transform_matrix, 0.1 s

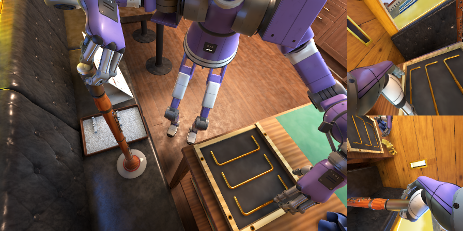R 493 -211 687, 53 -37 -76, 61 79 4, 23, tips 12 27 124, 24 65 124, 6 66 125, -11 43 55. L 500 340 447, -1 1 -100, -88 48 1, 96, tips 15 12 123, 21 -106 124, 4 -106 125, -13 -107 122. Base. Camera 679 -9 936, -51 -7 -86, -29 95 9
right matrix: -0.588 0.611 0.530 0.493 0.484 0.791 -0.374 -0.211 -0.648 0.037 -0.761 0.687; gripper: 0.023; thumb: 0.012 0.027 0.124; index: 0.024 0.065 0.124; middle: 0.006 0.066 0.125; ring: -0.011 0.043 0.055
left matrix: -0.481 -0.877 -0.006 0.500 -0.877 0.481 0.008 0.340 -0.004 0.009 -1.000 0.447; gripper: 0.096; thumb: 0.015 0.012 0.123; index: 0.021 -0.106 0.124; middle: 0.004 -0.106 0.125; ring: -0.013 -0.107 0.122
base: 0.000 0.000 0.000

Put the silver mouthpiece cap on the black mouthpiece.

right matrix: -0.597 0.610 0.521 0.494 0.482 0.792 -0.375 -0.212 -0.641 0.027 -0.767 0.683; gripper: 0.008; thumb: 0.018 0.049 0.117; index: 0.022 0.056 0.121; middle: 0.006 0.056 0.121
left matrix: -0.481 -0.877 -0.007 0.501 -0.877 0.481 0.008 0.340 -0.004 0.010 -1.000 0.447
